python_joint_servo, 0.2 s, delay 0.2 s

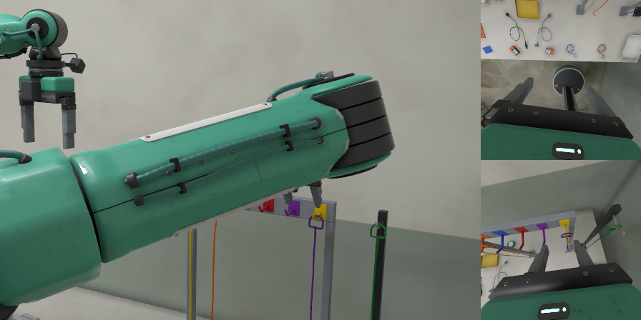R joints 105 27 -109 73 -102 51 -136, 846 -164 1310, 64 9 -76, 16 -99 2, 52. L joints 121 47 -100 102 -67 98 -125, 547 242 1421, 0 0 -100, 0 -100 0, 110. Torso joints 864. Camera -128 -662 1574, 82 55 -17, 56 -83 3
right.servo_j([1.835, 0.479, -1.903, 1.278, -1.773, 0.893, -2.367])
right.gripper.move(0.052)
left.servo_j([2.118, 0.825, -1.748, 1.786, -1.164, 1.714, -2.182])
left.gripper.move(0.110)
torso.move(0.864)

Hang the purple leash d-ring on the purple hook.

right.servo_j([1.754, 0.434, -1.895, 1.127, -1.751, 0.833, -2.465])
left.servo_j([2.118, 0.824, -1.748, 1.785, -1.164, 1.715, -2.182])
